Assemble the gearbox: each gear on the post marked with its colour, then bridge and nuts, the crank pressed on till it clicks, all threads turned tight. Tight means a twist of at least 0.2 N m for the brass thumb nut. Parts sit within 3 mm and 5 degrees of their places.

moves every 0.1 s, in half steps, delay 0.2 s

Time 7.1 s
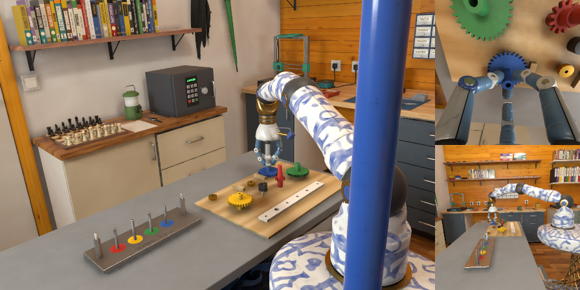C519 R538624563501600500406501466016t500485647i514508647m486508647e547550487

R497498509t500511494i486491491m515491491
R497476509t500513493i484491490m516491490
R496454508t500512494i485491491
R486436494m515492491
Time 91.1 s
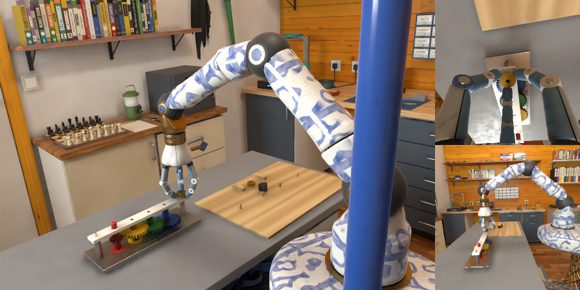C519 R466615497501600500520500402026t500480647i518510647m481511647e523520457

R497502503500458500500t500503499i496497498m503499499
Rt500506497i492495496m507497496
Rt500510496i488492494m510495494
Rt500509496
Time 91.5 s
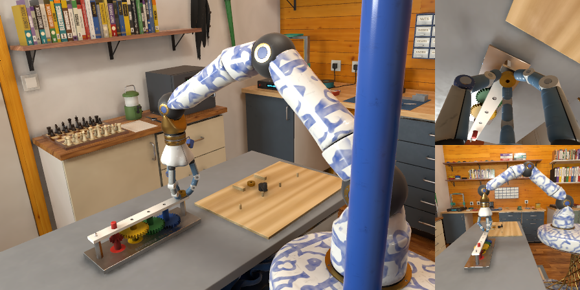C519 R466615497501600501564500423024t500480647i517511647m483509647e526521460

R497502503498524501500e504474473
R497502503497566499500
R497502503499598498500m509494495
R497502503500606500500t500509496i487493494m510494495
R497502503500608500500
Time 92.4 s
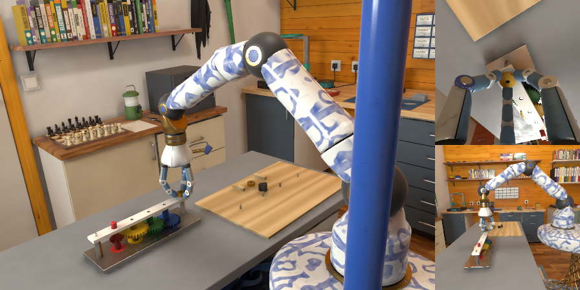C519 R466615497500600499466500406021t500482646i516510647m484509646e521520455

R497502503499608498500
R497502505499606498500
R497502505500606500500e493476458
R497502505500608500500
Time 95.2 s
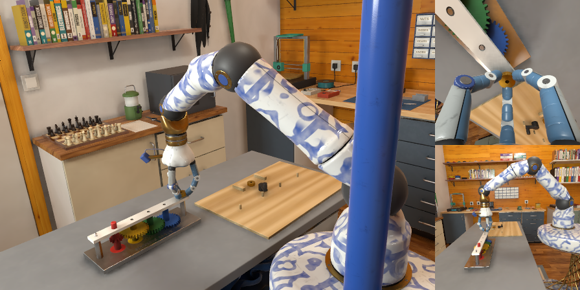C519 R466615497499600500542500591020t500482646i516508646m485509645e505523438

R497500505502546499500i470485479m525482481
R495502506501544497500
R496502508499532498500
R496500508500522500500i468487478m524480481
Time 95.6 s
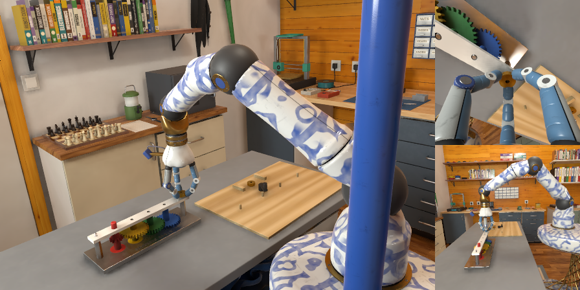C519 R467615496499600501570500572020t500482646i517507646m486510645e504523436

R498500507500518500500
R499502504500516500500t501525486i470490480m524477480
R499502503500514500500
R499500503500516500500
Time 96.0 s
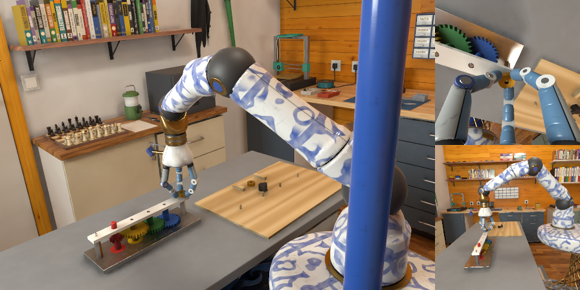C519 R466615497500600501582500557020t500482646i516505646m485512646e503524435

R497502503500528500500t501525486i469493480m523475480
R497502505500538500500
R499500504500532500500t501524486i468495480m521472480
R499500503500522500500t501524485m521470479
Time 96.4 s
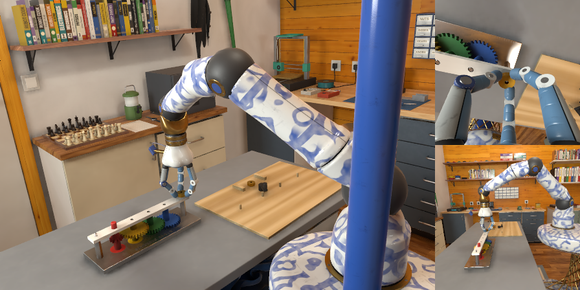C519 R466615497500600501590500544020t500482646i516504645m486513646e502525434

R499500503500518500500t501524486i467496480m520470479
R497502505500516500500
R497502505500516500500
R499504503500494500500
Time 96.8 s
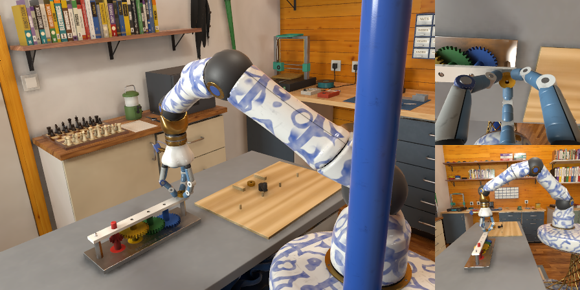C519 R466615497500600500596500527020t500482646i516505646m484509646e501525434

hold
Rt501524486m524477480
hold
Rt501524486i470490480m526479480
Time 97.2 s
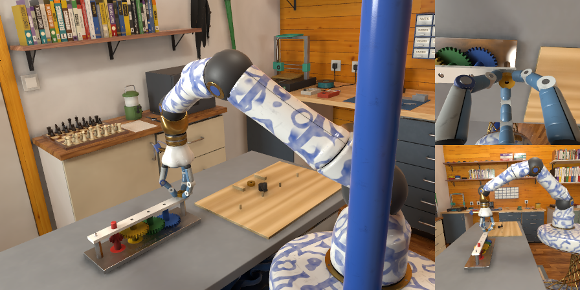C519 R466615497499600500596500527020t500482646i514509646m482506646e501525434

R499502503500498500500t500513494i484494492m514489492
R499502503500490500500t500501500i500499500m500499500
R499502503500488500500t500499500i501500500m499500500
R499502503t500499500i501501500m499500500
Rt500499499i501501499m499500499
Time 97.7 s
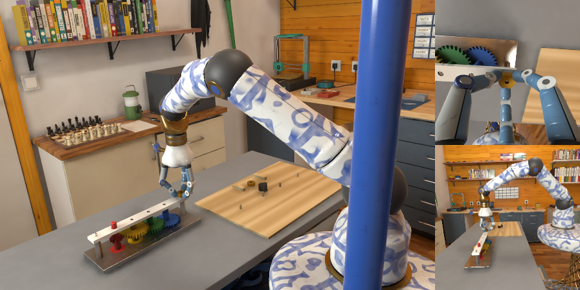C519 R466615497499600501595500531021t500481646i515509646m482507646e502525434

Rt500498499i501502499m498501499
Rt500495500i505504500m496504500
Rt500495501i506503501m497504501
Rt500497501m499504501
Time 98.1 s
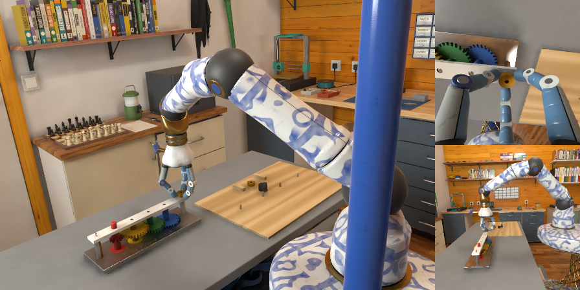C519 R467615497499600500594501534027t500478646i517511646m480508645e502525434

R497502503t500499500
Ri501500500
Rm500501500
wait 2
R499488503499496498500
R499476504499492498500
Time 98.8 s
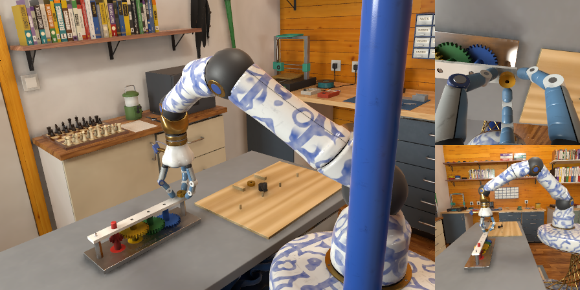C519 R467615496499600500594501534036t500474646i522513647m478513646e502525434

R508476512500478500500
R517484522500462500500
R531492532500446500500
R540498540500436500500
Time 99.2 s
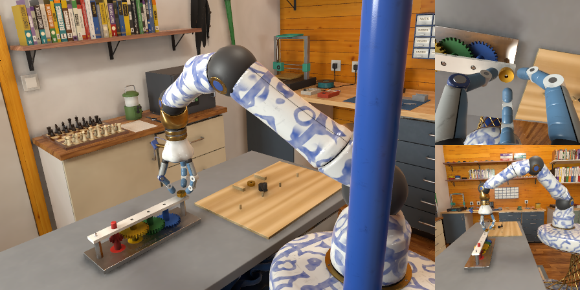C519 R467611497500600500591500541036t500474646i522513647m478513646e504523434

R546502544500428500500
R549502547500422500500
R549502549500420500500
R549502547502422499500
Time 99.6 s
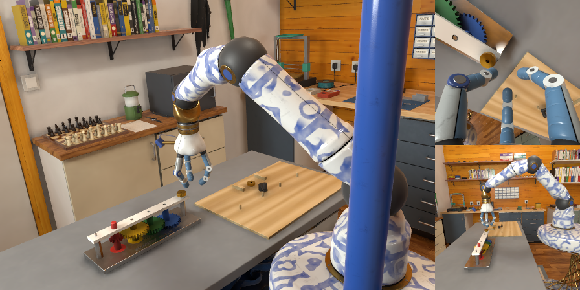C519 R476610504500600500562500578036t500474646i522513647m478513646e509520441

R551502549502420499500
R551502549500420500500
R549502549500420500500e539478511
R549502549502420499500
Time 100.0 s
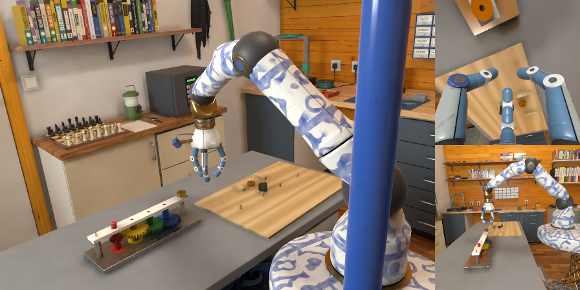C519 R488610514499600500507500600036t500474646i522513647m478513646e517519449

R551504547502420499500
R551506549502420499500
R551510549501422497500
R549514547499422498500
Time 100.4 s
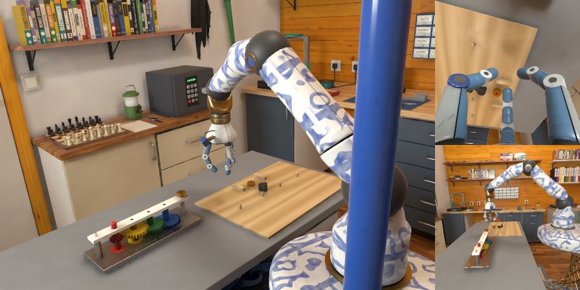C519 R499610523499600500449500586036t500474646i522513647m478513646e524519457

R549520547500420500500
R548526546502420499500
R542536541502422499500
R535542537502424499500
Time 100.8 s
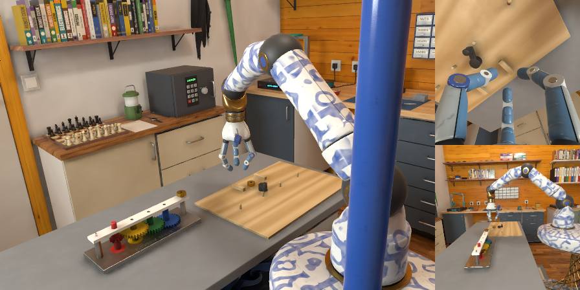C519 R511612533500600500409500541036t500474646i522513647m478513646e532522465

R527544527500432500500
R517544520500442500500
R506540513502458499500
R502530508502472499500
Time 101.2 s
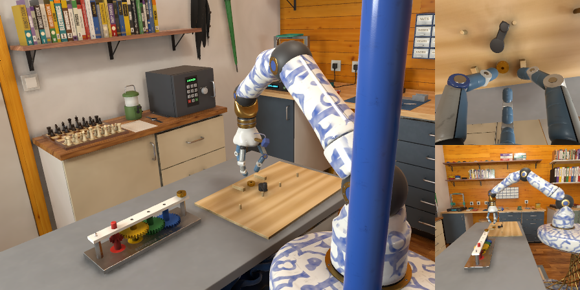C519 R519620540500600500401500486036t500474646i522513647m478513646e538527473

R499516504500484500500
R499506504
hold
hold
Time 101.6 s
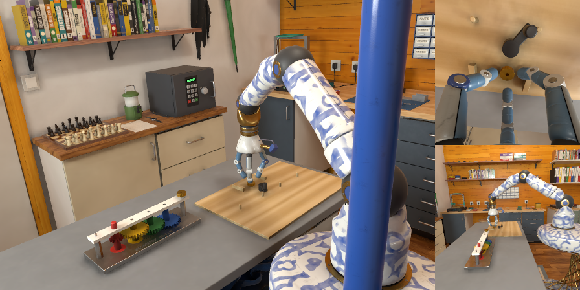C519 R520626541500600500407500463036t500474646i522513647m478513646e540530475

R499514504
R499524504t500502500i498498500m502499500
R497526505t500504500i496497500m504498500
R497522505t500504500
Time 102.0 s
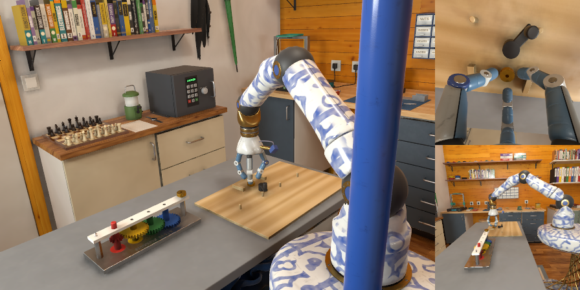C519 R520628541500600500407500463036t500474646i522513647m478513646e540530475

R499514504t500504500i496498500m504498500
R499508504t500504500i496498500m504497500
Rt500504500i496498500m504497500
Rt500499500i495498500m499500500
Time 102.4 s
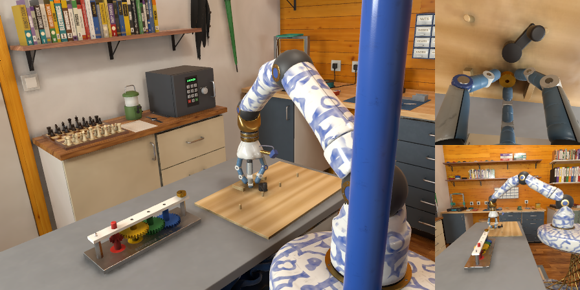C519 R520631541500600500407500463026t500479646i518510647m482511647e540532477

Rt500502499i497498498m504498498
R497502505t500506497i492496496m509495496
R497498505t500508497i492495495m510494495
R497480503500492500500
R494458500500484500500m509495496
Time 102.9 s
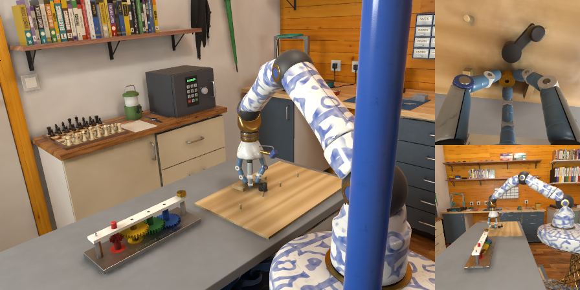C519 R520631541500600500407500463023t500480646i516509646m483510647e540532477

R481440487500474500500
R465432475500468500500e503432444
R450440461500464500500
R439452452500462500500t500508497i491495496m510495495
